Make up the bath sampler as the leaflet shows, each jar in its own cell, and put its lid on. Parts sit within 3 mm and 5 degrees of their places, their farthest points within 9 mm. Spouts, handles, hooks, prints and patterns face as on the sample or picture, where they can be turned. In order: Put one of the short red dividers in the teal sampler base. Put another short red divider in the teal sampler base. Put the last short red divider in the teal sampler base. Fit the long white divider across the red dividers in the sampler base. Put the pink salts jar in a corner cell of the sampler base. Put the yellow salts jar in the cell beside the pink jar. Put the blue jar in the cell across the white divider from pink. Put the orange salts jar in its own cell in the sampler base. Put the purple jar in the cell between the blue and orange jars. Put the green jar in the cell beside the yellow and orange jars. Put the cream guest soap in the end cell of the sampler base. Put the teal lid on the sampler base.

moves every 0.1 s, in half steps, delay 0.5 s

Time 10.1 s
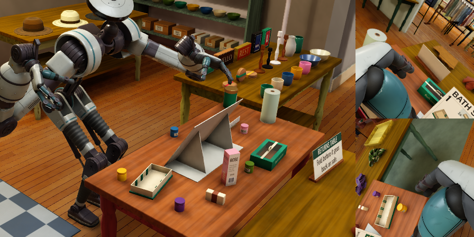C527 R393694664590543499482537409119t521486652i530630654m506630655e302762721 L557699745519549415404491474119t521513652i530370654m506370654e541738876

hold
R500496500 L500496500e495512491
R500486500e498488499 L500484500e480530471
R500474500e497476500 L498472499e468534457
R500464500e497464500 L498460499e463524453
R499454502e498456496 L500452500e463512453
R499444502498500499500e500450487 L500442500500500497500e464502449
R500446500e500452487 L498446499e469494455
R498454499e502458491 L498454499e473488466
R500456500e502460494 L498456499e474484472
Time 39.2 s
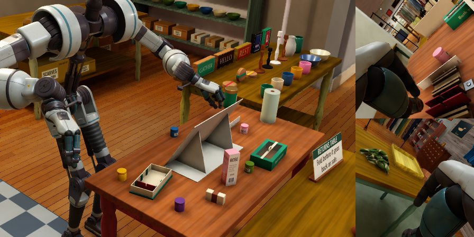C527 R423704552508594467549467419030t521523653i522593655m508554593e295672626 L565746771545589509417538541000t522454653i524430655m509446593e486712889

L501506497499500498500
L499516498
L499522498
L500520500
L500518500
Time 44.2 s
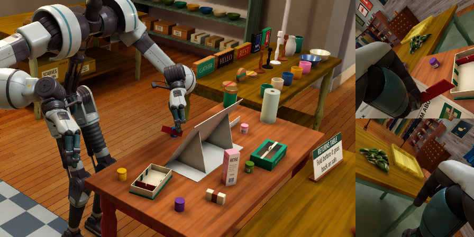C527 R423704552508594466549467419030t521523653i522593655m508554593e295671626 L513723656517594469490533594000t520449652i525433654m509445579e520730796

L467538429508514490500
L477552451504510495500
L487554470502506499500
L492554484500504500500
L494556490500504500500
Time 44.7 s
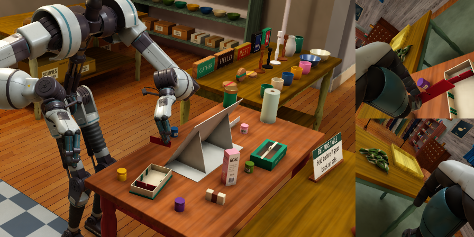C527 R423704552508594466549467419030t521523653i522593655m508554593e295671626 L499721626526594477515520597000t520449652i525433654m509445579e521720764

L495558491t502492498i501508498
L499558494t503496499i501505499
L499554498
L500542500m500500501
L501528502t502495498
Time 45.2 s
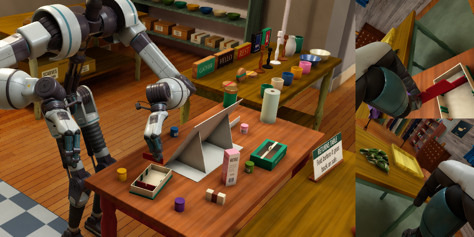C527 R423704552508594466549467419030t521523653i522593655m508554593e295672626 L493732614529594480524513596000t520449652i525433654m509445579e516720753

L500512500
hold
hold
hold
L503500501498500504500
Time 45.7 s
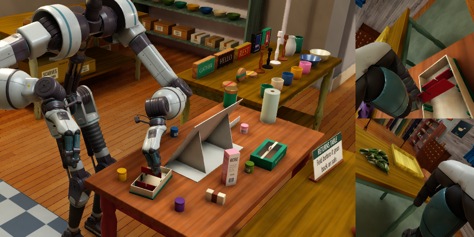C527 R423704552508594466549467419030t521523653i522593655m508554593e295672626 L493747612529594480525513596000t521450653i525433655m509445579e512725755

L504498500494498513500
L507498500494498517500
L506498499499500514500
L503502498502500508500
L501508497e504496500
L502510499501500502500
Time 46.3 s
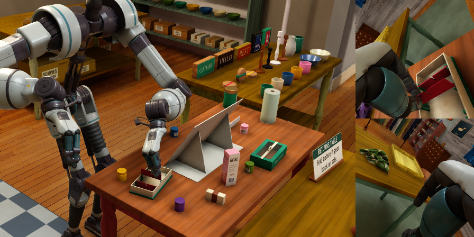C527 R423704552508594466549467419030t521523653i522593655m508554593e295672626 L493749612528594479525514596000t521451652i525433655m509445579e511726756

L504506500
L503504498
L502506499
L500508500
L500510500499500498500
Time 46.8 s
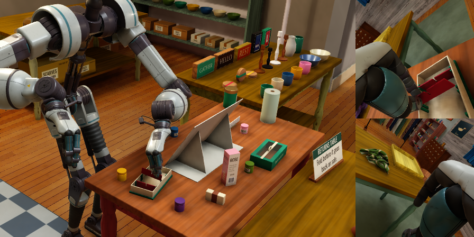C527 R423704552508594466549467419030t521523653i522593655m508554593e295672626 L493750611518596478522518596000t521451652i525433655m509445579e512727757

L498512501497500495500
L495512503497500490500
L490512503495500487500
L492510502494500490500
L497512502496500493500
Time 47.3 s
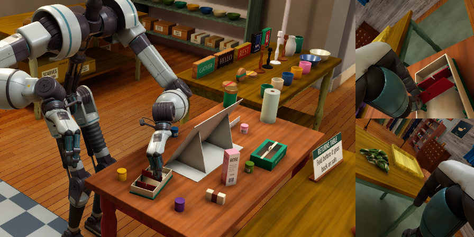C527 R423704552508594466549467419030t521523653i522593655m508554593e295672626 L494751611518596478522518596000t521451652i525433655m509445579e512727758

L501512502
L500514500
L500512500
L500508500
Lt502493499i501506498
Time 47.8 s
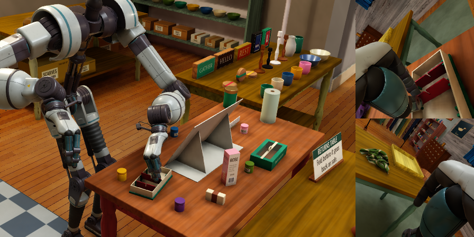C527 R424704552508594466549467419030t521523653i522593655m508554593e295672626 L493754612525594475524519595000t521451652i525433655m509445579e510730760

L500506500t502492498i501508497
Lt502491497i501509496
L500500500t503490496i502511496m500500499
Lt503490497
hold
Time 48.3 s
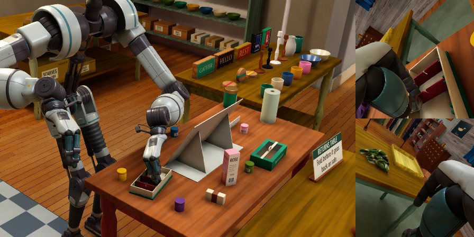C527 R423704552508594466549467419030t521523653i522593655m508554593e295672626 L493756612527593474524520595000t521450652i525433655m509445579e509731760

Li501511496
Lt502491497i501510497
Lt501496499i500505499
Lt501500500i501500500
Lt500501500
L502502499i500499500
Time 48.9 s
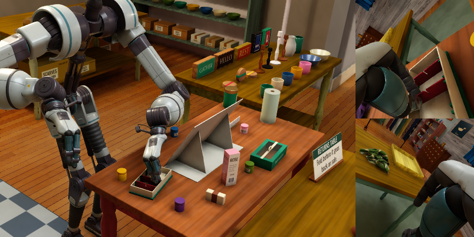C527 R423704552508594466549467419030t521523653i522593655m508554593e295672626 L493756612527593474524520595000t521449652i526433655m509445579e509731760

Lt500501500
Lt501502500i500498500
Lt501506500i500494499m500500502
Lt501507500i499493499m500501507
Lm500500507
Li499498500m500501505
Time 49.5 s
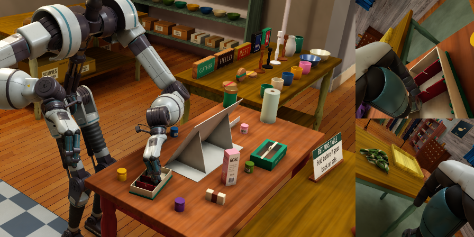C527 R423704552508594466549467419030t521523653i522593655m508554593e295672626 L493756612527593474524520595000t521451653i526431655m509445578e509731760

L500492500t500502501m500500503
L500482500t500501501i499498501m500500508
L500458500500496500500t500497500i500501500m500500507
L499434503502490499500t500496500i500504500
L501410506502484499500t500497499i500502499m500500501
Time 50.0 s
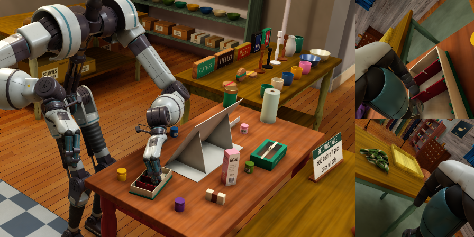C527 R423704552508594466549467419030t521523653i522593655m508554593e295672626 L493756612527593474524520595002t521457653i525425654m509445583e509731760

L505398513502478499500t501494498i501506498m500500498
L513402530500474500500t500499500i500502500m499500500
L524412548499472503500t500498500i500501500m500500499
L538436571493474509500t500495499i501504499m500500497e520502542
L546466589488478514500t500502501i500499501m500500501
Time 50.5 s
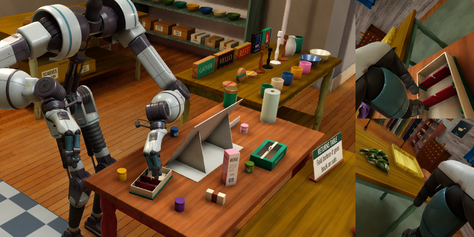C527 R424704552508594466549467419030t521523653i522593655m508554593e295672626 L493750612527593475522520596003t521458653i524424655m509446593e510729758

L552494602482480520500t500501500i500499500m500500501
L553506604481480523500t500496499i500504499m500500499
L553510604484480519500t500501500i500499500m500500501
L550512603488480514500t499503501
L549512601493480509500e496518610
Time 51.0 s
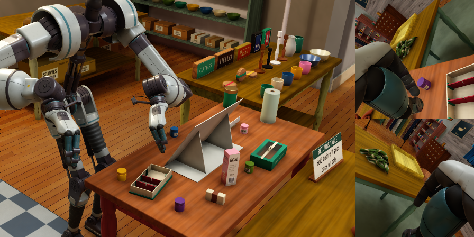C527 R423704552508594467549467419030t521523653i522593655m508554593e295672626 L498724622529593479499522598000t522453652i524429654m508446591e513726759

L548510600499480505500e500506598
L548510600502478503500t500501500e499502592
L548512600502478503500e496500591
L550512598503478501500
L548512600503478501500
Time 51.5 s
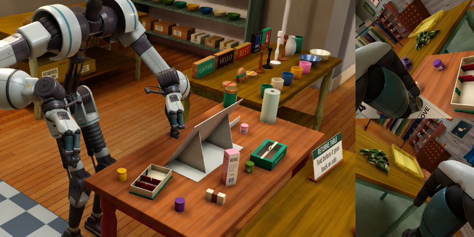C527 R423704552508594466549467419030t521523653i522593655m508554593e295672626 L511724649517593469476535591000t522453653i525429654m508446592e513737790

L547510598503480501500
L547510598504480502500
L548510600503478501500
L548510600503478501500e487474594
L547510598503478501500e485468593
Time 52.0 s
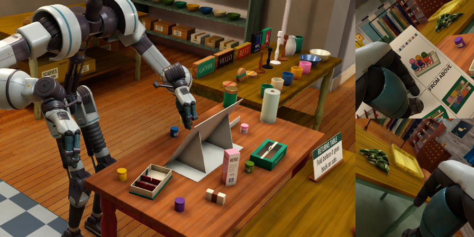C527 R423704552508594467549467419030t521523653i522593655m508554593e295672626 L524727676520594472458534584000t521456653i525428654m508446593e512738816

L549508597503480501500
L549510597503480501500
L549510597504478500500
L546510596508478498500
L547508593517478497500
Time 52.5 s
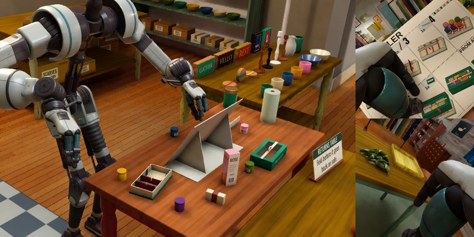C527 R423704552508594467549467419030t521523653i522593655m508554593e295672626 L537730703523595477442532574000t521456653i525428654m508446593e508733841

L546508589526478496500e514456536
L543508584531478498500e524458521
L544512581532478499500e520466514
L545518583531476500500e513470513
L539530577523478500500
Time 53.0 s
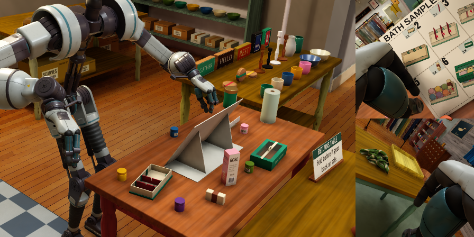C527 R423704552508594466549467419030t521523653i522593655m508554593e295672626 L550732729527595484428530563000t521456653i525428654m508446593e503723864

L531542563514484501500
L522554545507490500500
L515558528503494501500
L506556515
L503544505
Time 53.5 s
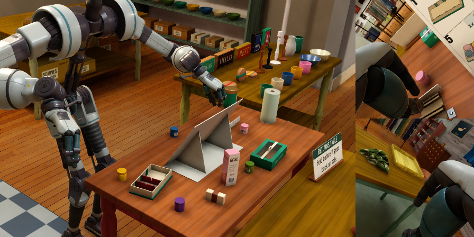C527 R424704552508594466549467419030t521523653i522593655m508554593e295672626 L563735754528595514417517553000t521456653i525428654m508446593e506712872

L500528500
hold
hold
hold
L500500500
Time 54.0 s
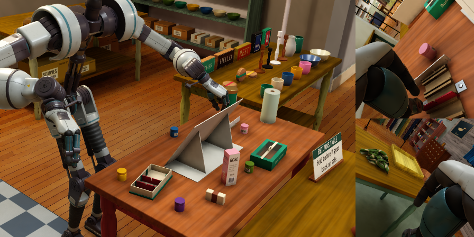C527 R423704552508594466549467419030t521523653i522593655m508554593e295671626 L568749765526594522412513546000t521456653i525428654m508446593e502711877

L500502500
L501508497
L501516497
L499520498
L500520500
L500518500
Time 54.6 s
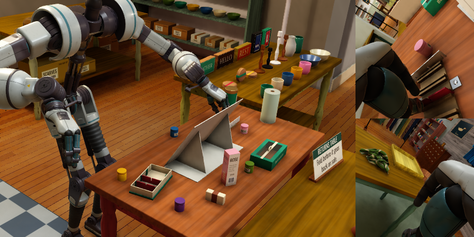C527 R423704552508594466549467419030t521523653i522593655m508554593e295671626 L568752765526594522412513546000t521456653i525428654m508446593e500713877

L500516500e500502500
L498510501e501500502
hold
hold
Lt500498500
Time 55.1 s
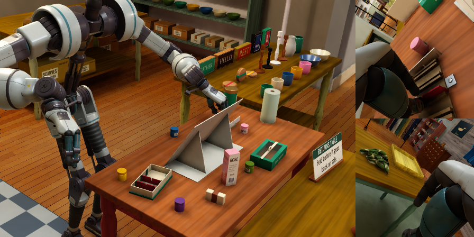C527 R423704552508594466549467419030t521523653i522593655m508554593e295671626 L568757765526594522412513546000t521456653i525428654m508446593e499714877

Lt500495500i500502501
hold
Lt500496500i500504500
Lt500496500i500506500
Lt500500499i500503500
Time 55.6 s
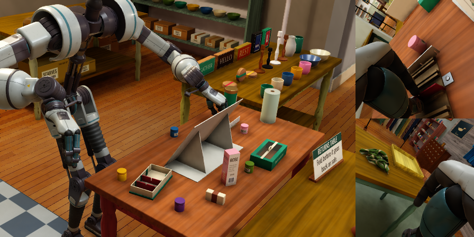C527 R423704552508594466549467419030t521523653i522593655m508554593e295672626 L568758765526594522412513546000t521456653i525428654m508446593e499715877

Lt501495498i501506497m500500498
Lt501490496i502511495m500501496
L502498499t502485495i502512494
L502484499m500500496
L500468500m500500496
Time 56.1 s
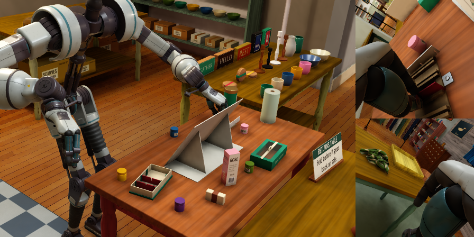C527 R423704552508594466549467419030t521523653i522593655m508554593e295672626 L568758765526594522412513546000t521451654i524431656m508446593e499715877

L500450500t502488496m500500496
L499438498500504500500m500500496
L498418497500512500500e527450514
L496406493500520500500m501500496e531434521
L491396485500526500500e533432515
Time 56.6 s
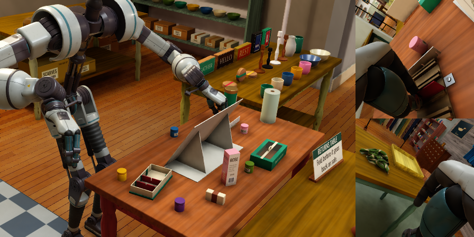C527 R424704552508594466549467419030t521523653i522593655m508554593e295672626 L568756765526594522412513546000t521449652i525432655m508446588e499715877

L482400469498528501500m500499497e532446507
L471416447494530501500
L460442429488532503500
L454470416480530502500m500499498
L450490409474528504500
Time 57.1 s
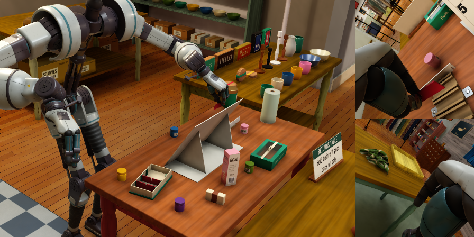C527 R424704552508594466549467419030t521523653i522593655m508554593e295672626 L567736764529594519418514555000t521449652i525432655m509446582e505704880

L448500405474526506500
L448502405476526507500
L449504403484524505500
L449502400490524503500
L447502396494524501500
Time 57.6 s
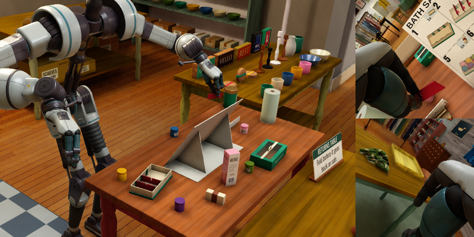C527 R423704552508594466549467419030t521523653i522593655m508554593e295672626 L558719746531595501436520574000t521449652i525432655m509445579e511700877

L448502398497524499500
L448502401497524499500
L448500401497524499500
L448500401498524501500
L448500401500524500500
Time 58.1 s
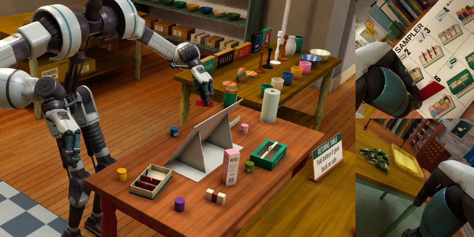C527 R423704552508594466549467419030t521523653i522593655m508554593e295672626 L544719719525595481453529583000t521449652i525432655m509444578e513715861

L448500401499522498500
L448500401496522498500
L449500403496524498500
L449500403499524498500
L448500401502522496500
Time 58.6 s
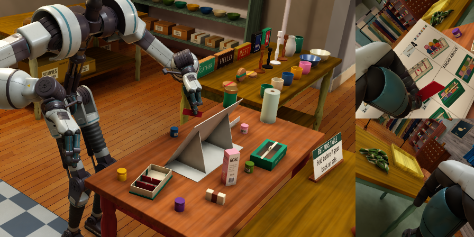C527 R423704552508594466549467419030t521523653i522593655m508554593e295671626 L529719692521595476472530591000t521449652i525432655m509444578e518726834

L447500399505522492500
L447498399509522488500
L446498397513520483500
L446502397516518481500e504462374
L449510403516516484500
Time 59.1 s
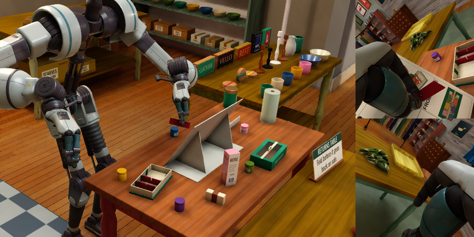C527 R423704552508594466549467419030t521523653i522593655m508554593e295671626 L516719668518594471491531595000t521449652i525432655m509444578e520730808

L458530418510514489500
L466552439505512492500
L480560463501510497500
L490558480
L494560490498504501500
